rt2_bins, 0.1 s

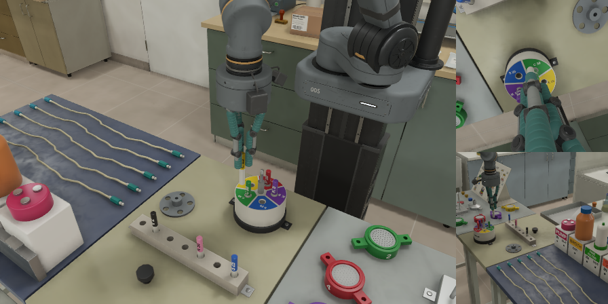R 440 -55 197, 1 1 -100, 42 -91 0, 11. Camera 952 271 657, -66 -47 -59, -57 82 -1

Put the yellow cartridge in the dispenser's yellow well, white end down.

0 113 124 124 128 126 136 240
